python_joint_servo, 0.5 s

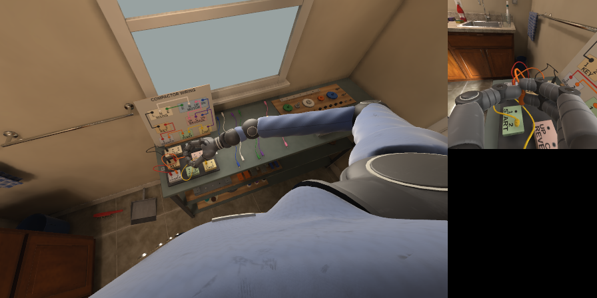R joints 46 53 -85 120 -17 -1 138, 556 24 1011, 15 89 -44, 99 -16 0, 0, tips 0 -13 158, 15 3 159, -15 13 161. Torso joints 933. Base. Head -19 58. Camera 121 -30 1734, 49 -17 -85, -33 -94 0
arm.servo_j([0.798, 0.934, -1.482, 2.097, -0.294, -0.019, 2.406])
arm.gripper.move(0.000)
arm.move_thumb(0.000, -0.013, 0.158)
arm.move_index(0.015, 0.003, 0.159)
arm.move_middle(-0.015, 0.013, 0.161)
torso.move(0.933)
base.move(0.000, 0.000, 0.000)
head.move(-0.335, 1.017)

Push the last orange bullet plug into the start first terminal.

arm.servo_j([0.743, 0.880, -1.512, 2.008, -0.223, 0.018, 2.335])
arm.move_thumb(0.000, 0.007, 0.144)
arm.move_index(0.015, -0.012, 0.149)
arm.move_middle(-0.015, -0.007, 0.149)
